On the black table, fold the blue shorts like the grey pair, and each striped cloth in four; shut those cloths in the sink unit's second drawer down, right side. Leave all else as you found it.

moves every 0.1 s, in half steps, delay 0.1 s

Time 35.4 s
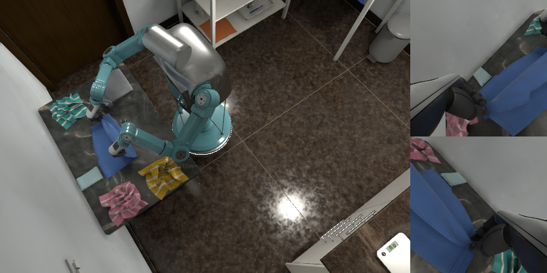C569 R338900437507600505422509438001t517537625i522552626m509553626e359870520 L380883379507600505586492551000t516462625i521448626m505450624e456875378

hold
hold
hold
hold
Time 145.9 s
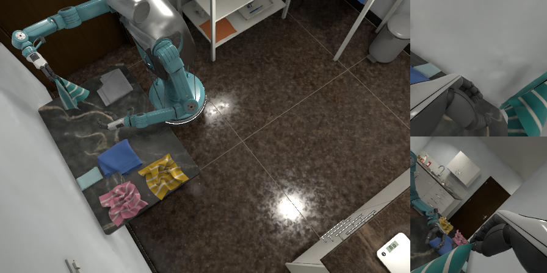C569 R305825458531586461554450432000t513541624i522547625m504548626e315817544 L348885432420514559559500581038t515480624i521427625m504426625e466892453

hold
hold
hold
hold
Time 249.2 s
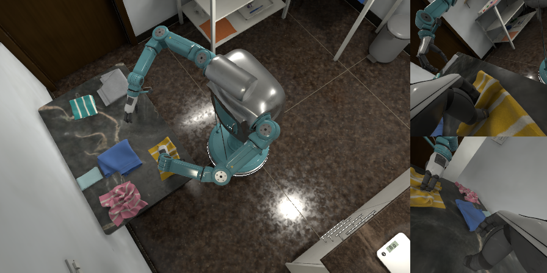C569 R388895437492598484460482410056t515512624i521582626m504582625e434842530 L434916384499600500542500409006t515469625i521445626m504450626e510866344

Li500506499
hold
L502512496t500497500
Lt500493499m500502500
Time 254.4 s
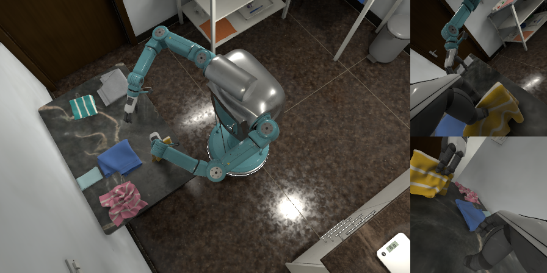C569 R388895437492598484460482410056t515512624i521582626m504582625e434842530 L428888393501600500553500415000t515467624i521451625m504452625e503854346

hold
hold
L500500500
hold
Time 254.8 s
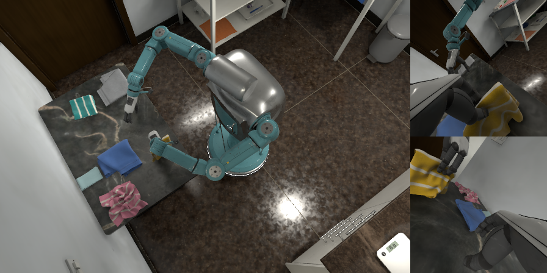C569 R388895437492598484460482410056t515512624i521582626m504582625e434842530 L427887394501600500554500416000t515467624i521451625m504452625e502853347

hold
hold
hold
hold
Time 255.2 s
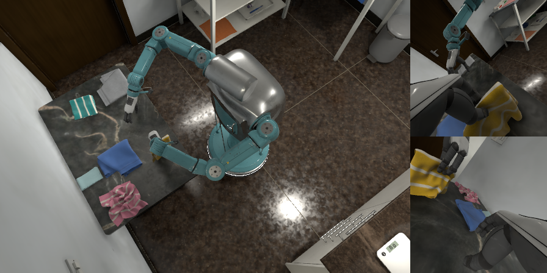C569 R388895437492598484460482410056t515512624i521582626m504582625e434842530 L427887394501600500554500416000t515467624i521451625m504452625e502853347

hold
hold
hold
hold
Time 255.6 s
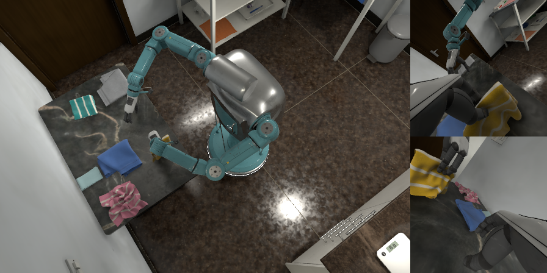C569 R388895437492598484460482410056t515512624i521582626m504582625e434842530 L427887394501600500554500416000t515467624i521451625m504452625e502853347

hold
hold
hold
hold
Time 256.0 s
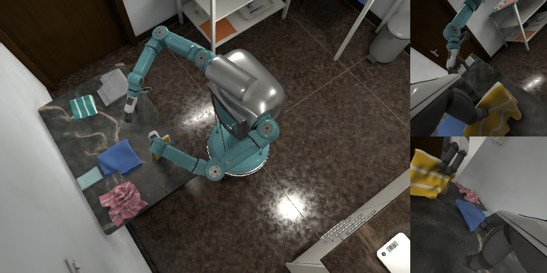C569 R388895437492598484460482410056t515512624i521582626m504582625e434842530 L427887394501600500554500416000t515467624i521451625m504452625e502853347

hold
hold
hold
L494490505501498502500
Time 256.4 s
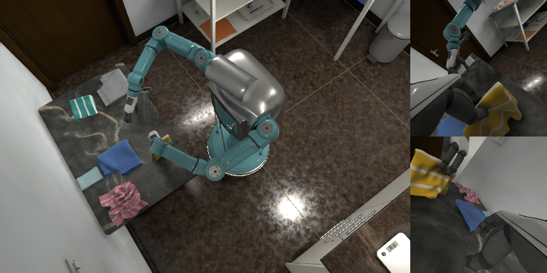C569 R388896437492598484460482410056t515512624i521582626m504582625e434842530 L427887394501600500554500416000t515467624i521451625m504452625e502853347

L487480510504498502500
L486478511505498504500e494486502
L489482506506498505500
L493488501506496505500
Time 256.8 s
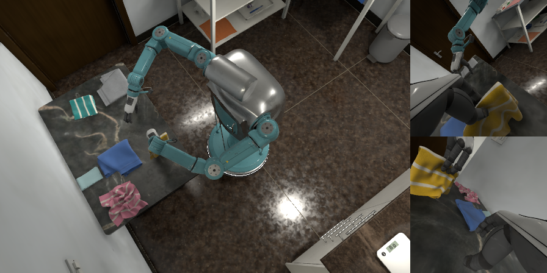C569 R388896437492598484460482410056t515512624i521582626m504582625e434842530 L424884396499600503555503417000t515467624i521451625m504452625e501851348

L496492501506496505500
L502498493508498507500
L506502485512498509500
L511506479515498509500
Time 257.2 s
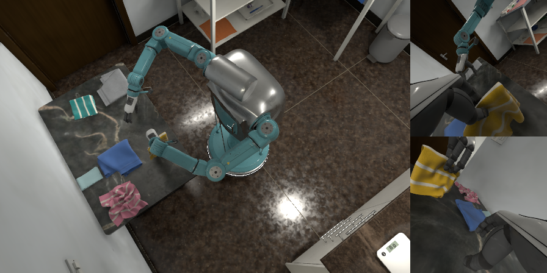C569 R388895437492598484460482410056t515512624i521582626m504582625e434842530 L424882395494599509557511418000t515467624i521451625m504452625e502852346

L516510478512498509500
L517516476511498507500
L519520475511500507500
L522524473511500507500
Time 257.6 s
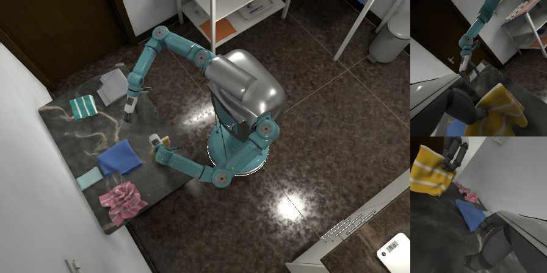C569 R388895437492598484460482410056t515512624i521582626m504582625e434842530 L427885390488598517557521421000t515467624i521451625m504452625e509859340

L525522473511500507500
L525520473509500505500
L525516473509500505500
L526514475508500507500
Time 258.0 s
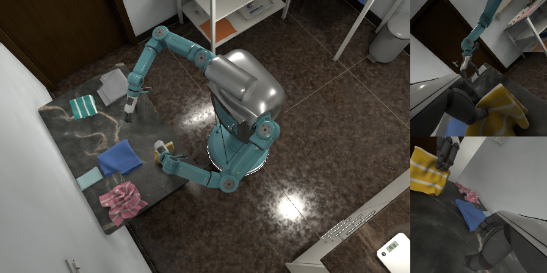C569 R388896437492598484460482410056t515512624i521582626m504582625e434842530 L432889385483595525556530423000t515467624i521451625m504452625e517866336

L526514475508500507500
L524514476509500505500
L521514478509500505500
L520514480508500504500
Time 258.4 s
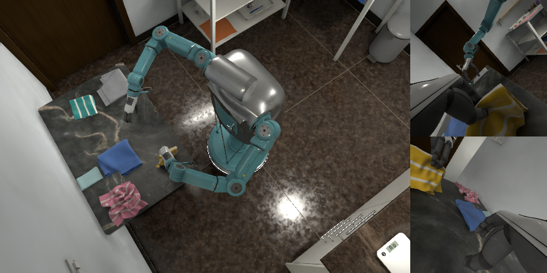C569 R388896437492598484460482410056t515512624i521582626m504582625e434842530 L437892379478593531554538425000t515467624i521451625m504452625e526871333

L520514480506500505500
L518514481508502507500
L515512483506502505500
L515512486506500505500
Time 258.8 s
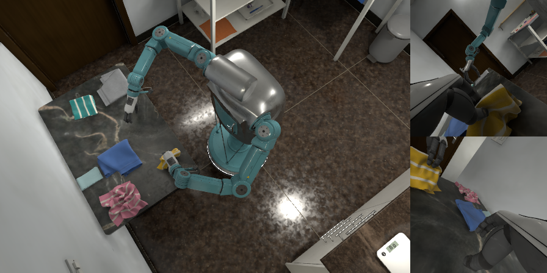C569 R388895437492598484460482410056t515512624i521582626m504582625e434842530 L441895375474590536552544427000t515467624i521451625m504452625e532875332

L515512486506500505500
L513512487507500502500
L511510489504500502500
L507506492
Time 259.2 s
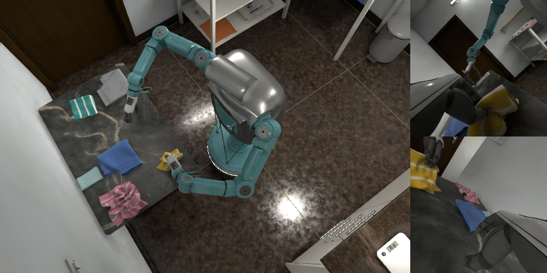C569 R388895437492598484460482410056t515512624i521582626m504582625e434842530 L444897373472587540551549429000t515467624i521451625m504452625e536878332

L502502496501500502500
hold
hold
hold
L505506496503500500500
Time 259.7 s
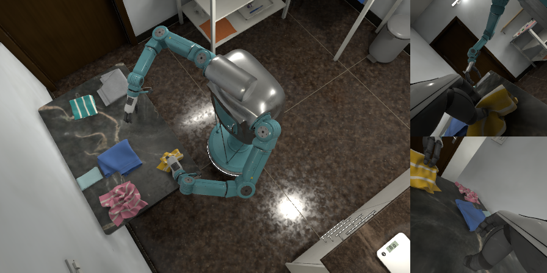C569 R388896437492598484460482410056t515512624i521582626m504582625e434842530 L444898372471587541550550430000t515467624i521451625m504452625e538878332

L510512490505500504500
L515518486508500507500
L515520483509500508500
L516524482511500507500e522512506
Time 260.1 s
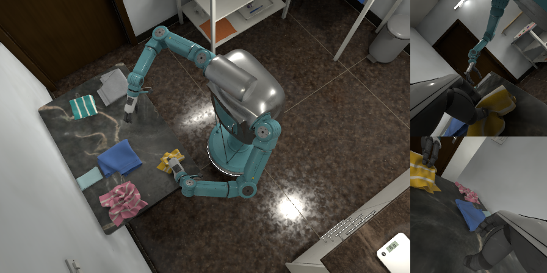C569 R388896437492598484460482410056t515512624i521582626m504582625e434842530 L446900370469584544549554431000t515467624i521451625m504452625e540880333

L518526481512500509500
L518528478512500509500
L517528479512500509500
L515526483512500509500
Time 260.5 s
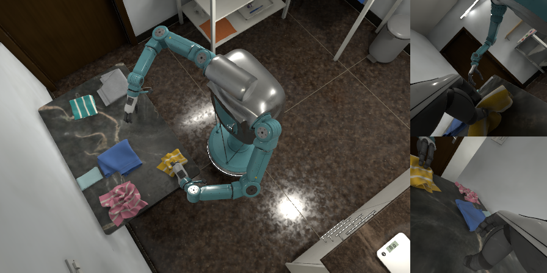C569 R388895437492598484460482410056t515512624i521582626m504582625e434842530 L450905366464578551545562436000t515467624i521451625m504452625e545884334

L513524485512500509500
L512520486511500507500
L510518490508500504500
L505510494
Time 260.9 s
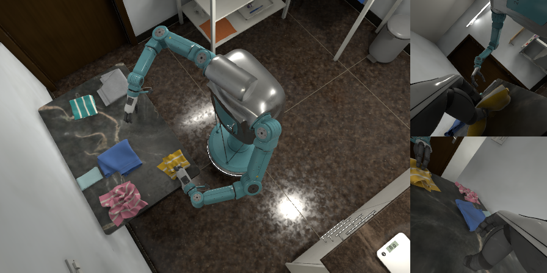C569 R388896437492598484460482410056t515512624i521582626m504582625e434842530 L452910363459571557541570442000t515467624i521451625m504452625e547887337

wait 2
L500500500500500500500
Lt500493498i500500499m500498499
Lt500502500i500488501m500487501
Lt500509500i500479502m500481501
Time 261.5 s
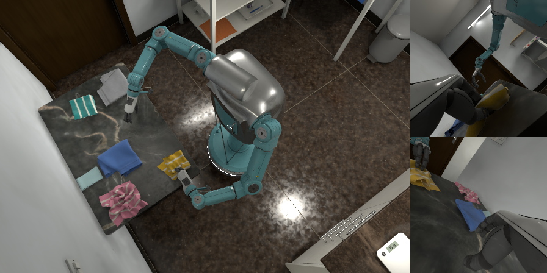C569 R388896437492598484460482410056t515512624i521582626m504582625e434842530 L453911362458570558541572444000t515466624i521450625m504452625e547888338

Lt500511500i500482500m501485500
Lt500508500m501489499
Li500497499m500495500
hold
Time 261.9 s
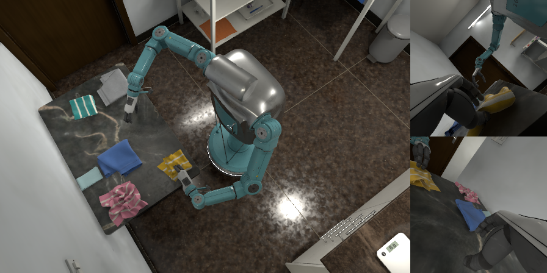C569 R388896437492598484460482410056t515512624i521582626m504582625e434842530 L453911362458570558541572444028t515475624i521431625m504434625e547888338

hold
hold
hold
L505500494501500502500
L510500487502500503500
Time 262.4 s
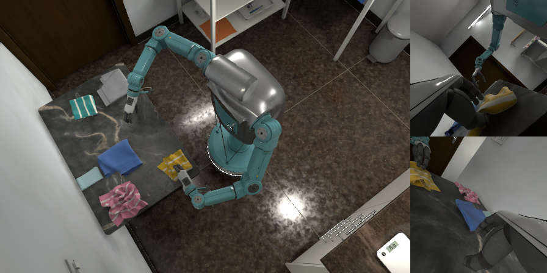C569 R388896437492598484460482410056t515512624i521582626m504582625e434842530 L453911362458570559541572444030t515476624i521430625m504431626e547888338

L514500482502500503500
L516500478502500503500
L516500475
L518498474503500500500
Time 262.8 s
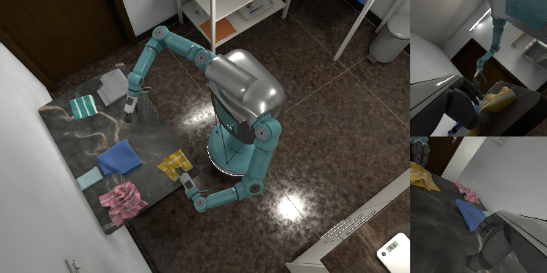C569 R388896437492598484460482410056t515512624i521582626m504582625e434842530 L456911358457567560539574445030t515476624i521430625m504431626e549888338

L521496471
L524496469
L522494470
L519492472497498500500
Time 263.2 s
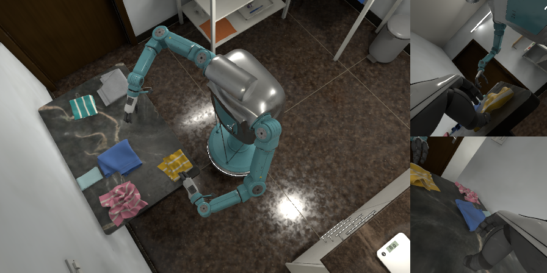C569 R388896437492598484460482410056t515512624i521582626m504582625e434842530 L461910351456567560539574446030t515476624i521430625m504431626e551887336

L516486478495496496500e524486479
L514480482492494493500e526484478
L511476484492494493500e524486482
L507476487494494495500
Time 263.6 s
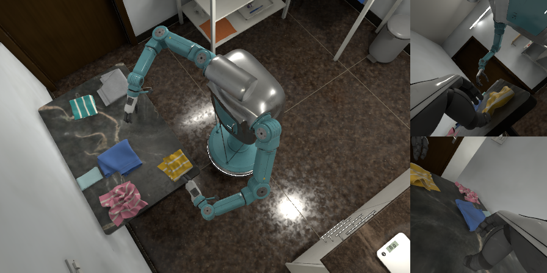C569 R388895437492598484460482410056t515512624i521582626m504582625e434842530 L464907346457571556543571444030t515476624i521430625m504431626e556884332

L507478489495496496500
L507480492496496498500
L504486495498498497500
hold
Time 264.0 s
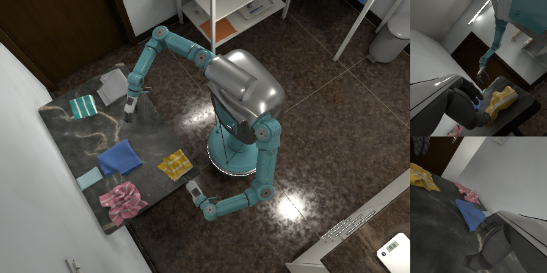C569 R388895437492598484460482410056t515512624i521582626m504582625e434842530 L465902344457574552547567443030t515476624i521430625m504431626e560882329

L500500500500500500500
hold
R503500498502500499500t501497500i500503500m500503500
R516498485502504499500t501496500i500504500m500504500
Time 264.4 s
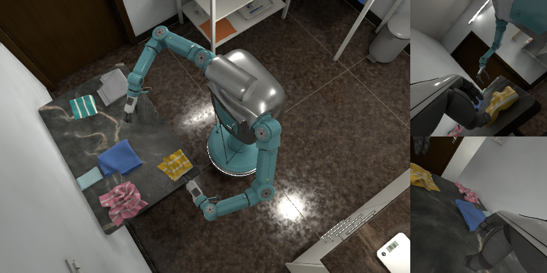C569 R388896437492598484460482410056t515512624i521582626m504582625e434842530 L465902344457574552547567443030t515476624i521430625m504431626e560881329

R531498471503506498500
R540496464503508498500t500498500
R545496460503508498500
R550498453505510496500
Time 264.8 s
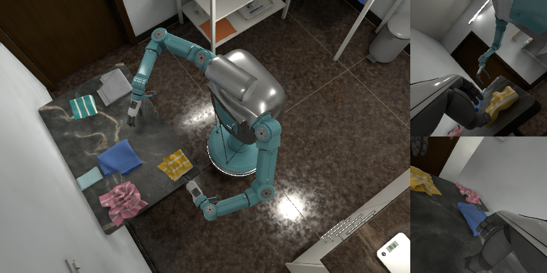C569 R395895431493599487456485412063t515508624i521586626m504586625e432843527 L465902344457574552547567443030t515476624i521430625m504431626e560881329

R555498450505510496500
R561498445505512496500
R567500440505514496500
R571500435505514496500e474530424
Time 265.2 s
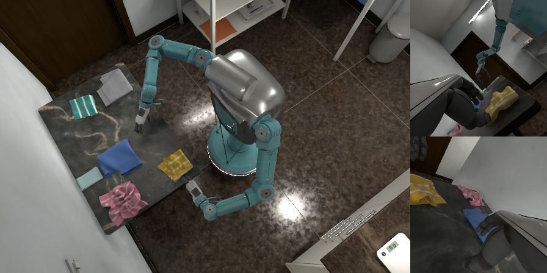C569 R407895419494599491448489415063t515508624i521586626m504586625e428848519 L465902344457574552547567443030t515476624i521430625m504431626e560881329

R574500432506514495500
R576502431506514495500
R576506431506514495500
R575510434506512495500
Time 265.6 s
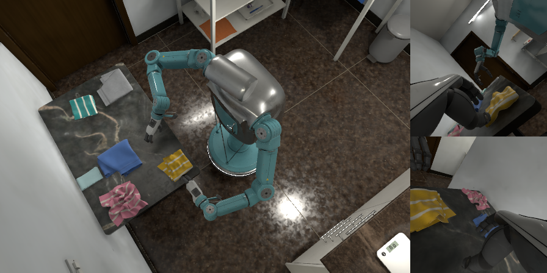C569 R423895405497600495439494421063t515508624i521586626m504586625e423856501 L465902344457574552547567443030t515476624i521430625m504431626e560881329

R570510437505512496500
R560512443505512496500e509518407
R552514449505510496500
R545518457503508498500
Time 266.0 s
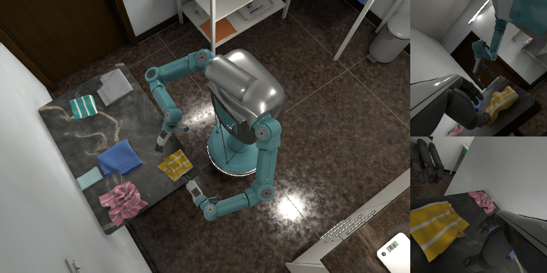C569 R438897392500600499432499427063t515508624i521586626m504586625e423862478 L465902344457574552547567443030t515476624i521430625m504431626e560881329

R539522462502506499500
R533528467500506500500
R525532470
R515522483500502500500
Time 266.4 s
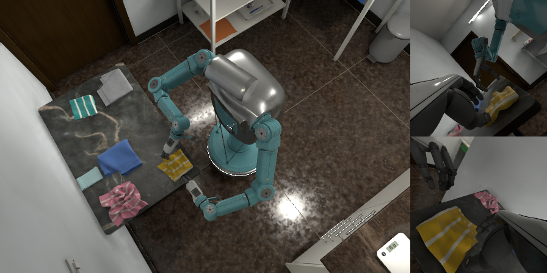C569 R446902384500600501428501431063t515508624i521586626m504586625e428866465 L465902344457574552547567443030t515476624i521430625m504431626e560881329

hold
R500500500
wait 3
R502506506t500496500i500504500m500504500
R504512512498500501500
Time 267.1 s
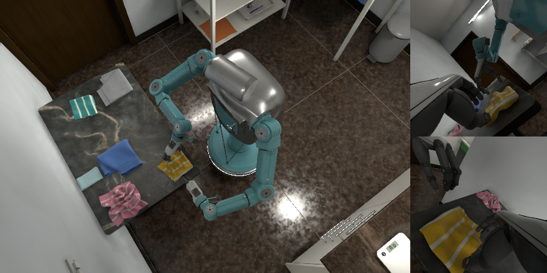C569 R447904382501600501428501431063t515508624i521586626m504586625e429868463 L465902344457574552547567443030t515476624i521430625m504431626e560881329

R503518513t500497500i500503500m500503500
R503520510
R499522506
R496524501498500501500
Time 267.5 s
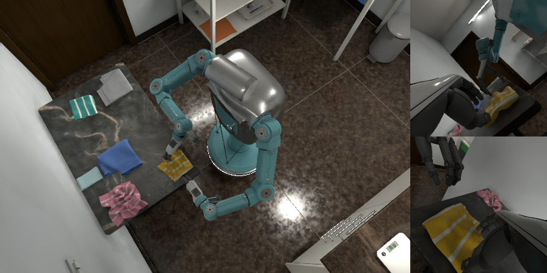C569 R447908385500600500428500431070t515505625i521589626m504589625e430870466 L465902344457574552547567443030t515476624i521430625m504431626e560881329

R492524496e500502503
R489522493
R487518490
R489514489
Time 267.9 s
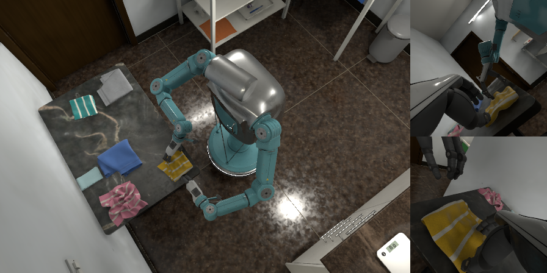C569 R446913384499600499428499431070t515505625i521589626m504589625e430871467 L465902344457574552547567443030t515476624i521430625m504431626e560881329

hold
hold
R500500500
hold
R500502500
